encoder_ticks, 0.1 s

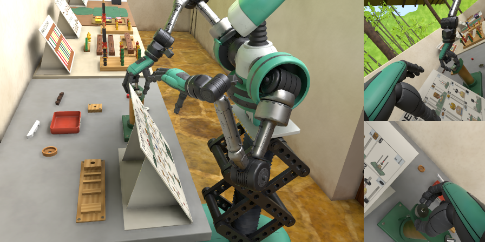R joints 149 34 -132 122 84 -47 75, 474 -61 1012, -1 1 -100, 97 23 -1, 36, tips 15 21 124, 24 72 125, 6 72 125, -10 40 66, -22 39 60. L joints 30 26 25 129 92 -94 -20, 410 206 1118, 31 -52 -80, -41 69 -60, 96, tips 15 12 123, 21 -106 124, 4 -106 125, -13 -107 122, -28 -104 102. Torso joints 230. Base. Camera 584 1169 1536, -20 -86 -46, -98 19 7
3742,2437,548,3435,3004,1514,2896,36,15,21,124,24,72,125,6,72,125,-10,40,66,-22,39,60,2385,2349,2336,3515,3091,975,1817,96,15,12,123,21,-106,124,4,-106,125,-13,-107,122,-28,-104,102,230,0,0,2048

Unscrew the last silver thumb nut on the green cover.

3703,2349,616,3398,3010,1300,3196,36,16,20,124,24,72,125,6,72,125,-10,40,66,-21,39,60,2385,2349,2339,3514,3094,974,1816,96,15,12,123,21,-106,124,4,-106,125,-13,-107,122,-28,-104,102,230,0,0,2048
